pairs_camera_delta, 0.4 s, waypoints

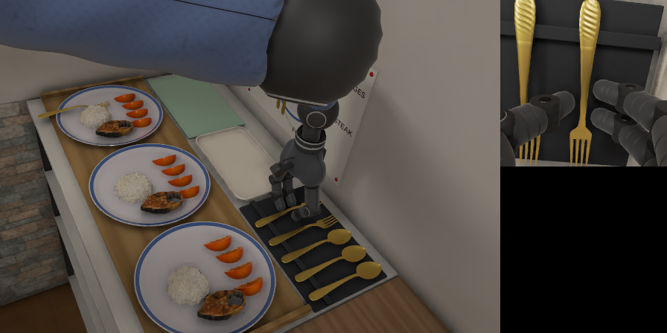R 92 90 1045, -12 74 66, -53 -61 59, 16, tips 0 -20 176, 15 18 177, -15 19 177. Base. Camera 771, 12 -74 -66

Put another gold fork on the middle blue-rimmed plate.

position x=-1 y=+2 z=+1 rotation rx=+0.1 ry=+0.1 rz=+0.0 grip=-16 thumb thumb_x=+0 thumb_y=+12 thumb_z=-4 index index_x=+0 index_y=-9 index_z=-3 middle middle_x=+0 middle_y=-10 middle_z=-3 | base forward=+0 left=+0 turn_left=+0.0
